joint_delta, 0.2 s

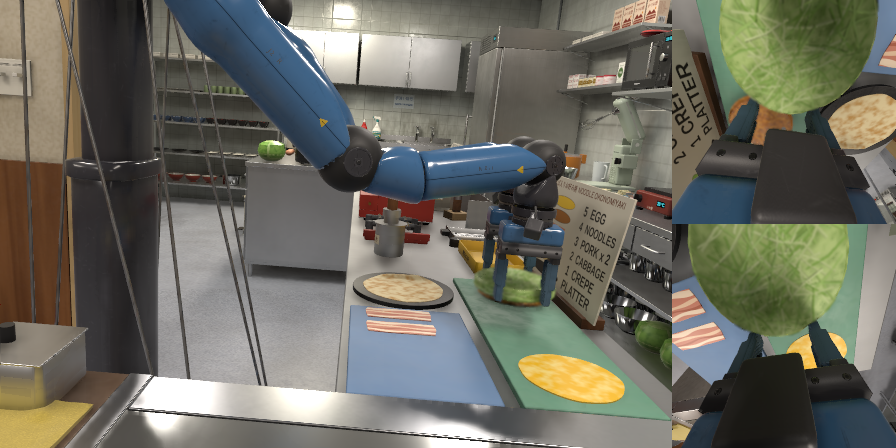R joints -22 38 60 0 -98 -68, 609 3 90, 0 0 -100, 100 0 0, 66. L joints -8 31 73 0 -103 -82, 609 146 90, 0 0 -100, -100 -1 0, 67. Torso joints 725. Base. Camera 401 -892 373, -13 97 -21, 99 14 7

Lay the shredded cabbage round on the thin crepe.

R498499504507500500498 L500498504510501502496 B500500500
